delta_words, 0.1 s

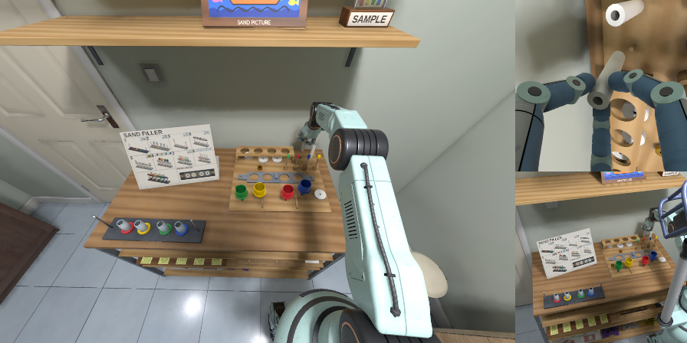R 265 607 740, 3 91 40, -56 35 -75, 16, tips 0 -15 146, 14 8 147, -15 9 146. Base. Head 0 50. Camera 768, 0 76 64, 100 0 0

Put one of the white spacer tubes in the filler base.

R left 1 up 5 close 15t500503499i494497497m505497498 B500500500 E499500
